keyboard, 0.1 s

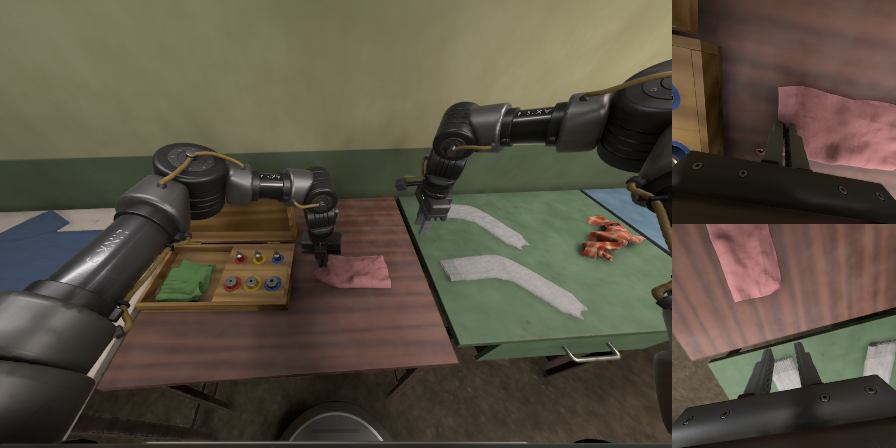R 245 459 452, 0 100 0, -2 0 100, 29. L -41 584 413, 0 100 0, 100 0 -4, 5. Base. Head 0 45. Camera 632, 0 71 71, 100 0 0

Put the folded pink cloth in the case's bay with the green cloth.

L> d5 r7 x5
